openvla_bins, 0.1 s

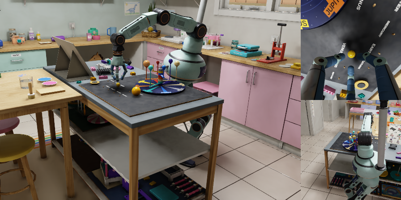R -210 -142 1886, -2 94 34, -87 15 -46, 34, tips 0 -25 147, 22 13 146, -22 13 146. Base. Camera 1331, 2 -94 -34

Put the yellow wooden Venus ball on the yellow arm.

128 132 129 128 128 128 62 128 128 128 128 128 128 128 128 128 128 128 128
